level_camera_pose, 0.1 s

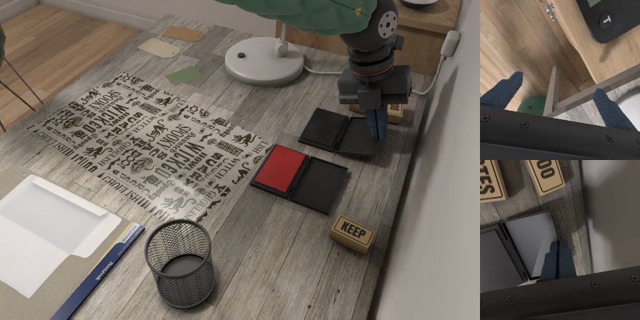R 250 472 515, 29 94 -15, 84 -33 -43, 2. L 62 373 1105, 0 100 0, 31 0 -95, 110. Camera 510, -1 73 69, 100 1 0
R562618379529594485584467457002 L516593526500600500531500405110

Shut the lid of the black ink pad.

R561615379543588478578452460000
